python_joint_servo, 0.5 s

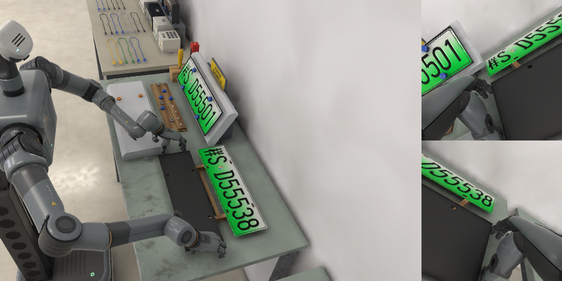R joints 37 77 -61 90 61 -30 40, 627 -428 37, 1 9 -100, 100 -5 1, 81, tips 15 -2 124, 28 95 125, 6 95 125, -17 95 121. L joints 33 36 -55 103 12 -75 78, 590 83 36, 2 -9 -100, -98 -19 0, 80, tips 15 1 123, 28 -95 124, 6 -95 125, -17 -95 121. Torso joints 720. Base. Camera 388 -1045 1209, 23 69 -69, 97 -23 9
right.servo_j([0.649, 1.350, -1.069, 1.565, 1.072, -0.520, 0.699])
right.gripper.move(0.081)
right.move_thumb(0.015, -0.002, 0.124)
right.move_index(0.028, 0.095, 0.125)
right.move_middle(0.006, 0.095, 0.125)
right.move_ring(-0.017, 0.095, 0.121)
left.servo_j([0.574, 0.629, -0.961, 1.795, 0.216, -1.316, 1.357])
left.gripper.move(0.080)
left.move_thumb(0.015, 0.001, 0.123)
left.move_index(0.028, -0.095, 0.124)
left.move_middle(0.006, -0.095, 0.125)
left.move_ring(-0.017, -0.095, 0.121)
torso.move(0.720)
base.move(0.000, 0.000, 0.000)

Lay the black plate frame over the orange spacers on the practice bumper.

right.servo_j([0.650, 1.346, -1.069, 1.573, 1.066, -0.523, 0.701])
right.move_thumb(0.018, -0.002, 0.123)
right.move_index(0.028, 0.095, 0.124)
right.move_ring(-0.016, 0.095, 0.121)
left.servo_j([0.579, 0.618, -0.965, 1.792, 0.215, -1.317, 1.360])
left.gripper.move(0.081)
left.move_thumb(0.019, 0.002, 0.123)
left.move_index(0.028, -0.095, 0.125)
